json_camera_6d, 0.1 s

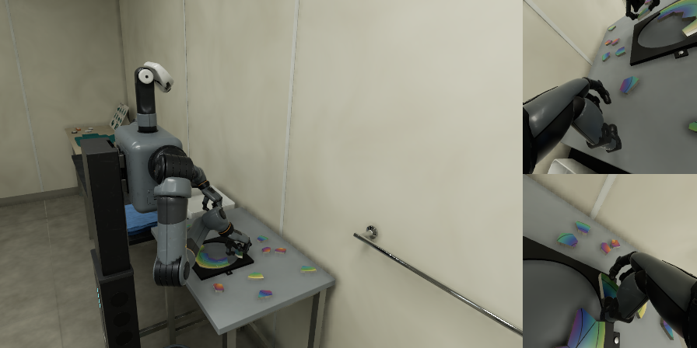R -95 337 1445, -5 93 35, 94 -7 33, 18, tips 16 22 108, 26 69 109, 6 44 64, -13 42 57. L -251 201 1780, -4 94 34, -92 -16 35, 25, tips 17 -18 107, 27 -75 109, 6 -44 75, -13 -40 66. Base. Camera 854, 4 -94 -34
{"right": {"position": [-0.095, 0.337, 1.445], "rotation": [-0.330, -0.349, 0.877, 0.943, -0.073, 0.326], "gripper": 0.018, "thumb": [0.016, 0.022, 0.108], "index": [0.026, 0.069, 0.109], "middle": [0.006, 0.044, 0.064], "ring": [-0.013, 0.042, 0.057]}, "left": {"position": [-0.251, 0.201, 1.780], "rotation": [-0.388, 0.301, -0.871, -0.921, -0.164, 0.354], "gripper": 0.025, "thumb": [0.017, -0.018, 0.107], "index": [0.027, -0.075, 0.109], "middle": [0.006, -0.044, 0.075], "ring": [-0.013, -0.040, 0.066]}, "base": [0.000, 0.000, 0.000]}

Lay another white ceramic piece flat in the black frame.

{"right": {"position": [-0.116, 0.342, 1.449], "rotation": [0.080, -0.340, 0.937, 0.996, 0.064, -0.062], "gripper": 0.003, "thumb": [0.020, 0.040, 0.101], "index": [0.025, 0.051, 0.100], "middle": [0.006, 0.045, 0.064], "ring": [-0.013, 0.042, 0.057]}, "left": {"position": [-0.250, 0.201, 1.781], "rotation": [-0.388, 0.301, -0.871, -0.921, -0.163, 0.354], "gripper": 0.025, "thumb": [0.017, -0.018, 0.107], "index": [0.026, -0.075, 0.109], "middle": [0.006, -0.044, 0.074], "ring": [-0.013, -0.040, 0.066]}, "base": [0.000, 0.000, 0.000]}
